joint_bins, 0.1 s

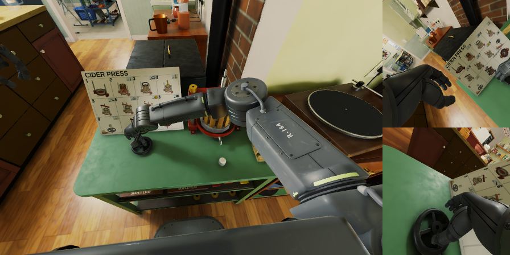R joints 87 -3 -109 81 65 -39 40, 475 193 35, 0 0 -100, 53 85 0, 68, tips 12 -1 104, 18 80 105, 3 80 105, -11 79 102, -23 79 90. L joints 121 80 -91 101 95 -81 11, 480 399 341, 0 -1 -100, -98 20 0, 20, tips 12 -23 105, 20 -55 106, 5 -56 105, -8 -33 56, -18 -33 50. Torso joints 615. Base. Head -6 52. Camera 128 -5 539, 62 -6 -78, -10 -99 0

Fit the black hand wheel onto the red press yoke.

121 129 133 126 123 125 124 199 128 132 128 128 126 128 129 125 128 129 126 128 128 124 129 128 128 128 128 128 128 128 64 128 128 128 128 128 128 128 128 128 128 128 128 128 128 128 128 128 128 128 128 128
